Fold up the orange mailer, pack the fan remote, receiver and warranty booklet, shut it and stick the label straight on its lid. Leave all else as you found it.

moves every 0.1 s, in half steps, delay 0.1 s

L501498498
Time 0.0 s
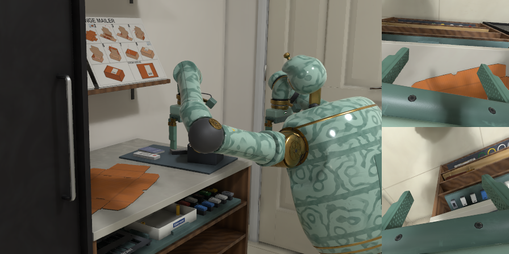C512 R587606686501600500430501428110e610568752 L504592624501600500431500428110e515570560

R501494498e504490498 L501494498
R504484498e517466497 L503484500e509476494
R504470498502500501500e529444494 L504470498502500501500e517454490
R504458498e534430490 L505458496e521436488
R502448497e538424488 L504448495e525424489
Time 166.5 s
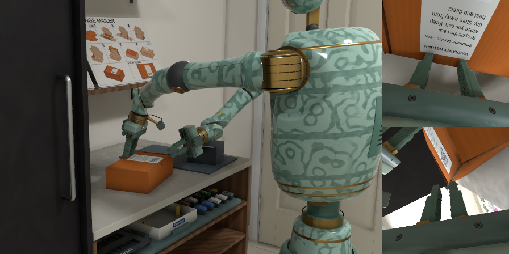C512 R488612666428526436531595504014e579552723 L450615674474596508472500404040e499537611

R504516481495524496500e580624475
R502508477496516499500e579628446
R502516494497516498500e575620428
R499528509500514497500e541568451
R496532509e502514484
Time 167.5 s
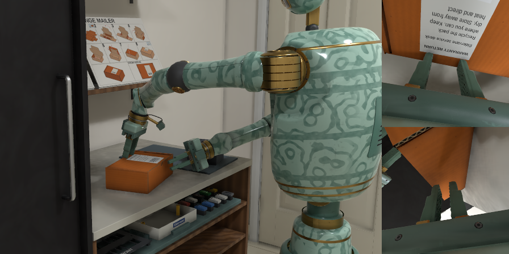C512 R488621661415527455534593490014e599585712 L450615674474596508472500404040e499537611

R494500508 L511494505
R496500505 L514498505500502500500
L513506499
L514508495500500497500
L518506493498500496500
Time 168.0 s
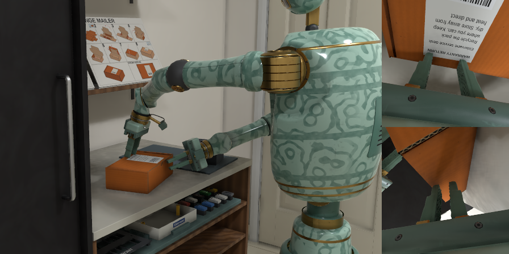C512 R487621662414527456534593490014e598584713 L452615675473596508471500404040e498536610

L527506490498500493500
L537508487495500489500
L545508486495502486500
L549508484495502486500
L552508483495500486500
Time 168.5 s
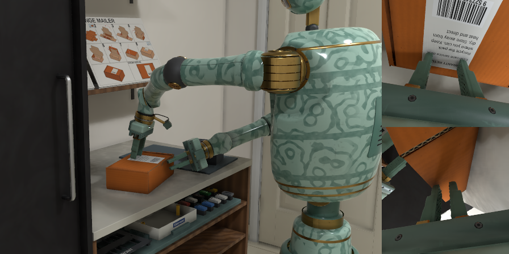C512 R487621662415527455534593490014e598584713 L459615672481598506471501404040e495533607

L552508483493500485500
L553510484493502485500
L551510485493502485500
L548508485495502486500
L542508486495502489500
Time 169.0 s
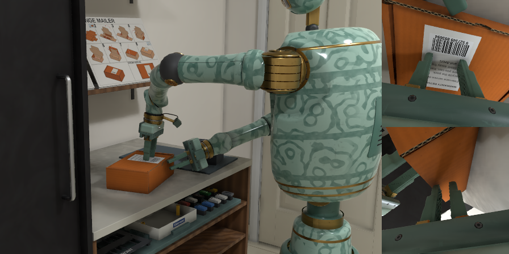C512 R488621662415527455534593490014e598584713 L470616669490599504472501404040e494531604

L529508491496502492500
hold
hold
hold
L511506495
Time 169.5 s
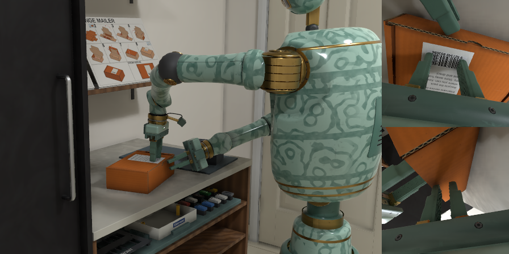C512 R488621662415527455534593490014e598584713 L475616668494600502472501404040e493530603

L516506495
L518506493
L515506493
L511506495
hold
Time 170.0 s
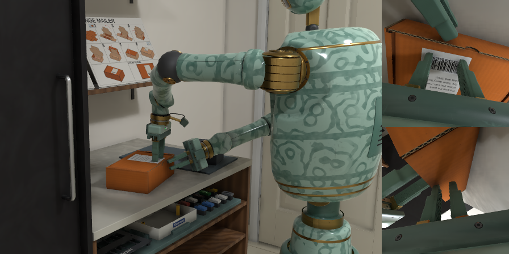C512 R488621662415527455534593490014e598584713 L477616667495600502472501404040e492530602

hold
R513494509 L507484498
R525486516500502500540 L505460494498502499530
R535472513500500500540 L499436482
R536454512500500500540 L497426463e485438459
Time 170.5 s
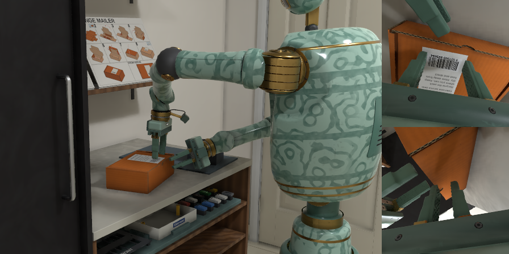C512 R492618665414527456534593490050e605587713 L478609665495600502471500404070e491524599

R533436509500500500520 L492430437
R530430507e537504510 L490440416
R525430506e527496514 L490448409
R524436505 L491452417498498499500
R521446505 L493458431
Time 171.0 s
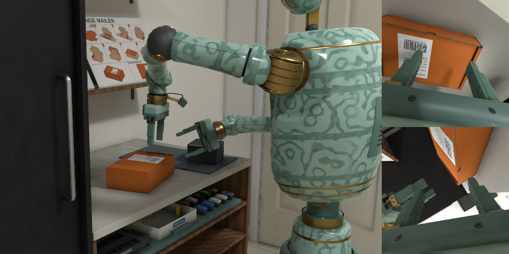C512 R499601667414527456535593490070e615588715 L476593646495600502471501404070e486510579

R515458503 L496470448
R506476502 L498484469
R503492500
hold
hold
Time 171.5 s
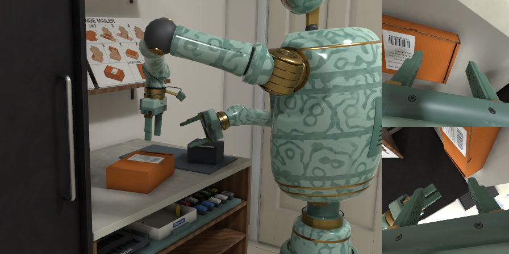C512 R501595668414527456534593490070e616588716 L475589639495600502471500404070e486507571

hold
hold
L500500500
hold
L500500500
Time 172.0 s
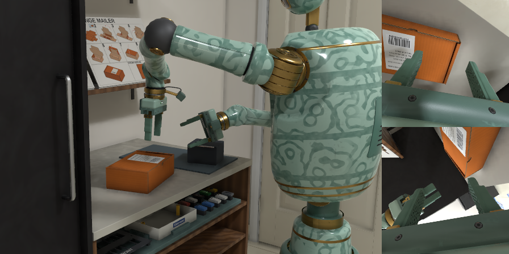C512 R501595668414527456534593490070e616588716 L475589639495600502472500404070e486507572

hold
hold
hold
hold
hold
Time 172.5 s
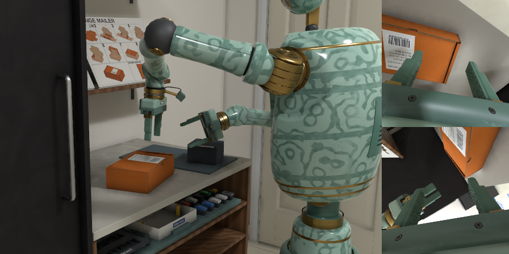C512 R501595668414527456534593490070e616588716 L475590639495600502472500404070e486507572

done
